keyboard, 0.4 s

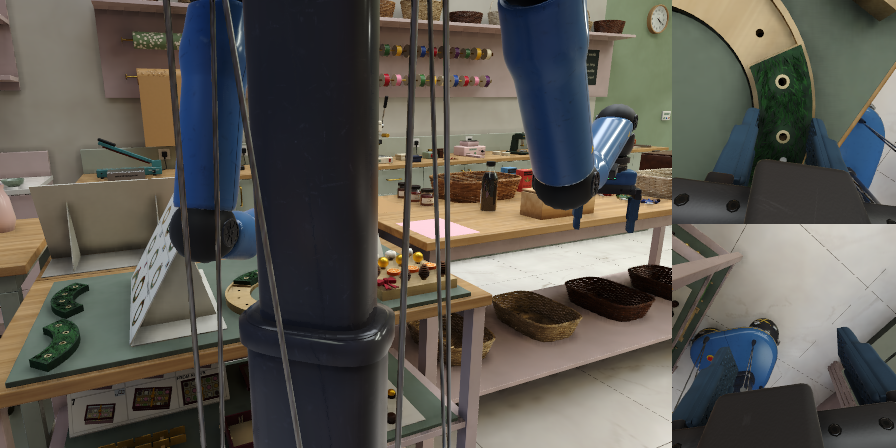R 590 255 1003, 0 100 0, 94 0 -33, 94. L -35 413 1021, 24 94 25, 72 0 -70, 45. Base. Camera 466, 0 24 97, 100 1 0

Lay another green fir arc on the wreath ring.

L> f5 x10
